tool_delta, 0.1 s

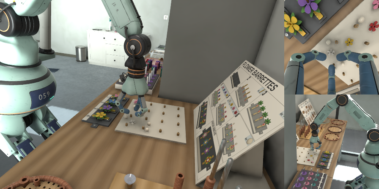R -5 335 571, 1 100 -1, 99 -1 12, 31, tips 0 -24 133, 20 11 132, -20 12 132. Base. Camera 383, 3 41 91, 100 -8 0

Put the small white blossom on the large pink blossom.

R500500506500501502501t500500500i500500500m500500500
